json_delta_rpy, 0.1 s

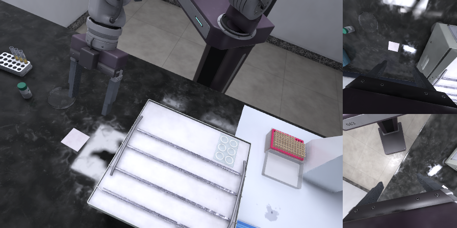R 406 34 1147, 0 0 -100, 0 100 0, 110. L 613 363 1054, 33 28 -90, -65 76 0, 84. Camera 633 707 1511, -36 -45 -82, -90 39 18

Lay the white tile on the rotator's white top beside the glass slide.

{"left": {"position": {"x": 11.2, "y": -4.6, "z": -20.6}, "rotation": {"roll": 0.9, "pitch": -0.9, "yaw": 0.0}}}
